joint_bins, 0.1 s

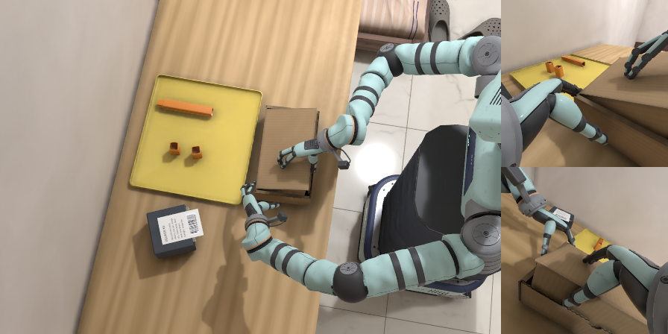R joints 54 22 -49 107 45 -95 105, 513 42 884, 11 34 -93, 99 1 12, 76, tips 12 -2 105, 18 82 106, 6 90 104. L joints 86 47 -110 61 -4 45 120, 594 123 838, -36 -60 -72, -85 52 0, 79, tips 12 7 104, 18 -83 106, 3 -85 105. Torso joints 221. Base. Camera 517 577 2567, 7 -29 -95, -98 -18 -2

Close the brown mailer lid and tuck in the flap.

127 127 129 129 133 124 130 243 128 125 127 128 130 128 128 130 128 128 128 128 128 128 128 128 243 128 128 128 128 128 128 128 128 128 128 128 128 128
